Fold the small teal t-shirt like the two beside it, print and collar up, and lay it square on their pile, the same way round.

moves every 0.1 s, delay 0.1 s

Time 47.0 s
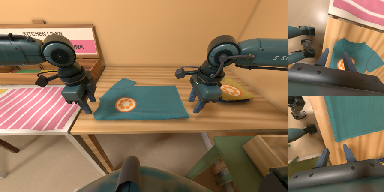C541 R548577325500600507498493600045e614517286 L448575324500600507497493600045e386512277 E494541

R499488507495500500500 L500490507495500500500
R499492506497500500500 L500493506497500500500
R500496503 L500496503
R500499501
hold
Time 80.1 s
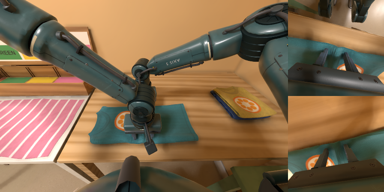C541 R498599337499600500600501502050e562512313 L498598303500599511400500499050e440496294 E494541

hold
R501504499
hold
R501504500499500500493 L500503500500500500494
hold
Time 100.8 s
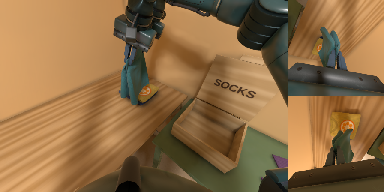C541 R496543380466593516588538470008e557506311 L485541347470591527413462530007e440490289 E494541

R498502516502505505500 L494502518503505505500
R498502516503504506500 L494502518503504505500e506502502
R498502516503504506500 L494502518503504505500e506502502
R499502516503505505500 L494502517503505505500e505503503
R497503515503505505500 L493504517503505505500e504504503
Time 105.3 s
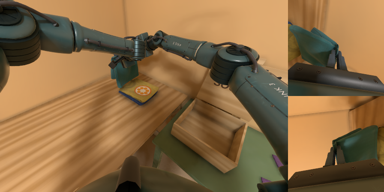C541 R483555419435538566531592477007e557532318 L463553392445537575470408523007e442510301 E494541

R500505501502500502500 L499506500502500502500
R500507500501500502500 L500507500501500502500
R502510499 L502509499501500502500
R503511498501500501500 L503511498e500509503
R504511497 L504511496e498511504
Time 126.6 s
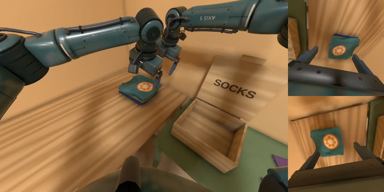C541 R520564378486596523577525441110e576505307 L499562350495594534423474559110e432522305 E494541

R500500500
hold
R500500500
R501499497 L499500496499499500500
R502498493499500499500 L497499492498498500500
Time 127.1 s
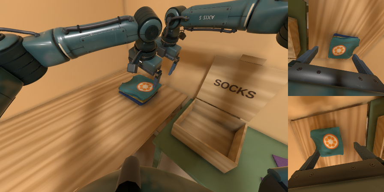C541 R520564377486596523577525441110e576505307 L499562350495594534423475559110e432522305 E494541

R503497489498499498500 L494497488497498500500
R503496485497499498500 L493496484496497499500
R504494482497499498500 L491495480495496498500
R505494479496499498500 L490495477495496498500e486495496
R505494478496499498500 L489495475494496499500
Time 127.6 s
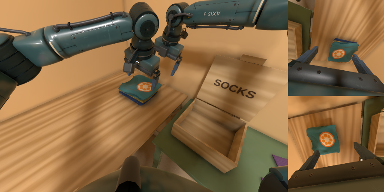C541 R522561370489598519579520442110e579502304 L495560341496596527419480556110e426521303 E494541

R505494479496499498500 L489494475494496499500
R505494479496499497500 L490494476494496499500e487493495
R505494479496499497500 L490495477494496499500e487487493
R505494478496499498500 L490495476494495498500e486490493
R505493478496499498500 L490495476494495498500
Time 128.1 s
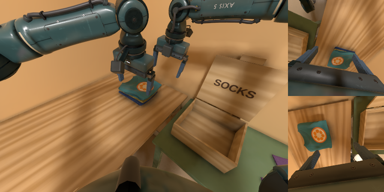C541 R524558358493599512580512442110e584498300 L490557328496598517415488551110e419517300 E494541

R505493479496498497500 L490494476494496499500
R505494479496498497500 L489494476494496499500e486492492
R505494478496499498500 L489494476494496498500e485487489
R505493479496499498500 L490495477495496498500e486492491
R504494481497499498500 L491495479495496499500e489497494
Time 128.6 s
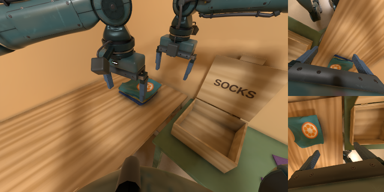C541 R527554346497600505582505443110e587495296 L484554315498600506411496545110e411513296 E494541

R504496484497499498500 L493496482495497499500e491498495
R503497488 L495497486496498499500
R502497492498500499500 L496498491498498500500
R501498495 L497499495499499500500
hold
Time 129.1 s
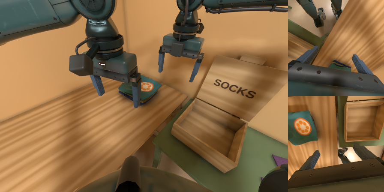C541 R529552339500600500583500444110e589494294 L481552307500600500408500540110e408513294 E494541

L500500500
hold
hold
hold
hold
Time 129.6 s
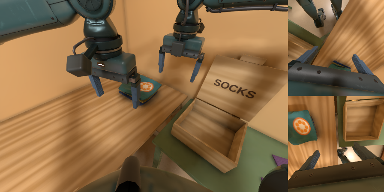C541 R529552339500600500583500444110e589494294 L480552307500600500409500540110e408513294 E494541

hold
hold
hold
hold
hold
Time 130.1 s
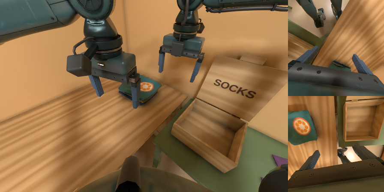C541 R529552339500600500583500444110e589494294 L480552307500600500409500540110e408513294 E494541

done
